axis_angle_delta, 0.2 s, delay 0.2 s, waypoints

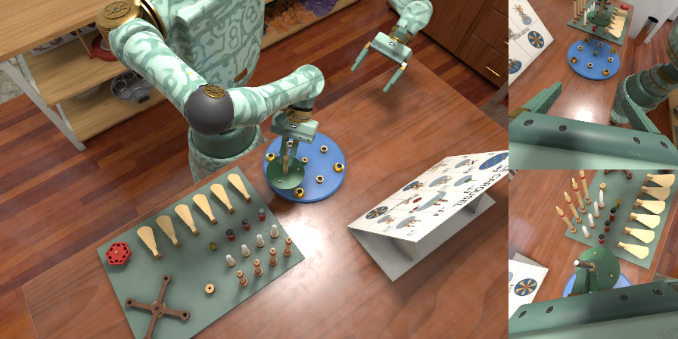R 442 -140 954, 19 -54 -82, -94 -34 0, 13. L 455 255 944, -6 -77 -63, -100 9 0, 110. Base. Camera 716 -517 1765, -35 33 -88, 75 66 -5

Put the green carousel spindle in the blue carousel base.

right position: -0.6 5.9 -1.8; rotation: -0.14 -0.29 0.95 0.6; gripper: 0.0
left position: 0.0 0.0 0.0; rotation: -0.95 -0.22 0.24 0.1
base: 0.0 0.1 0.0
